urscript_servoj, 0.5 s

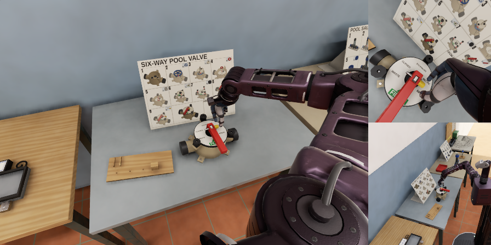R joints 80 87 -98 103 73 -61 41, 393 -425 962, -33 10 -94, 88 -31 -35, 15, tips 12 20 105, 13 59 105, 5 37 62, -9 34 55, -18 33 49. Torso joints 743. Base. Camera 113 -51 1462, 53 -40 -75, -61 -79 0
servoj([1.3989, 1.5127, -1.7036, 1.8022, 1.2767, -1.0599, 0.7141])
rq_move(209)
set_thumb([0.012, 0.020, 0.105])
set_index([0.013, 0.059, 0.105])
set_middle([0.005, 0.037, 0.062])
set_ring([-0.009, 0.034, 0.055])
set_little([-0.018, 0.033, 0.049])
set_torso([0.743])
set_base([0.000, 0.000, 0.0000])

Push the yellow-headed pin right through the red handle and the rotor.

servoj([1.4580, 1.6671, -1.5969, 1.7441, 1.4171, -1.1762, 0.4419])
rq_move(208)
set_index([0.012, 0.058, 0.105])
set_little([-0.018, 0.033, 0.050])
